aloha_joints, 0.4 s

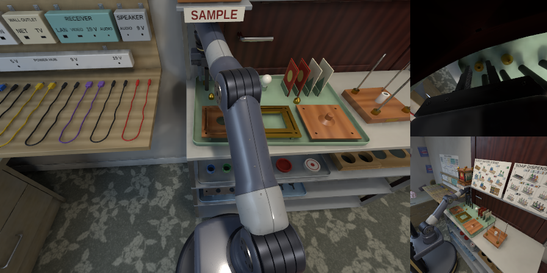R joints -10 61 16 -1 101 12, 695 109 35, 2 -2 -100, -4 -100 2, 34. Torso joints 279. Base. Camera 17 150 478, 62 -4 -78, -6 -100 0
[-0.176, 1.067, 0.287, -0.021, 1.771, 0.214, 0.31, 0.279, 0.000, 0.000, 0.000]

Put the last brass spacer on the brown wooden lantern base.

[-0.173, 1.057, 0.352, -0.009, 1.712, 0.188, 0.31, 0.279, 0.000, 0.000, 0.000]
